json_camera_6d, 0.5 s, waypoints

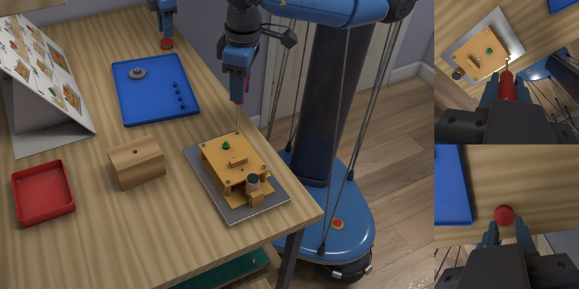R -157 -352 1277, 0 70 72, -45 -64 62, 30. L 47 -112 866, 0 70 72, 32 -68 66, 27. Base. Camera 723, 0 -70 -72
{"right": {"position": [-0.157, -0.352, 1.277], "rotation": [-0.894, 0.318, -0.314, -0.447, -0.642, 0.623], "gripper": 0.030}, "left": {"position": [0.047, -0.112, 0.866], "rotation": [-0.948, -0.229, 0.223, 0.320, -0.677, 0.663], "gripper": 0.027}, "base": [0.000, 0.000, 0.000]}

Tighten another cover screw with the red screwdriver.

{"right": {"position": [-0.158, -0.352, 1.277], "rotation": [-0.894, 0.319, -0.313, -0.447, -0.642, 0.623], "gripper": 0.030}, "left": {"position": [0.047, -0.112, 0.867], "rotation": [-0.681, 0.524, -0.511, -0.732, -0.487, 0.476], "gripper": 0.000}, "base": [0.000, 0.000, 0.000]}
